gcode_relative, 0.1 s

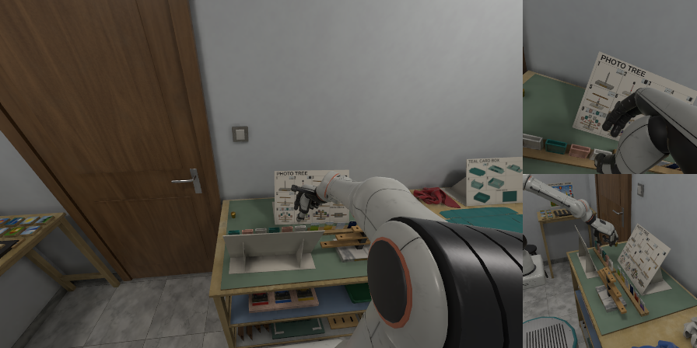R 585 -76 208, 5 21 -98, 97 -25 0, 43, tips 22 34 177, 34 99 178, 9 98 178, -14 57 94, -30 55 84. Base. Camera 30 148 775, 84 -8 -53, -9 -100 0

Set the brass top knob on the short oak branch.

G91 G1 X5.4 Y16.3 Z-0.2 A-1.0 B0.2 C-0.7 S39.7
M100 (thumb) 0.0 -3.0 0.8
M100 (index) 0.0 2.0 1.0
M100 (middle) 0.0 2.7 0.0
M100 (ring) -1.0 0.0 2.0
M100 (little) -0.2 -0.1 1.4
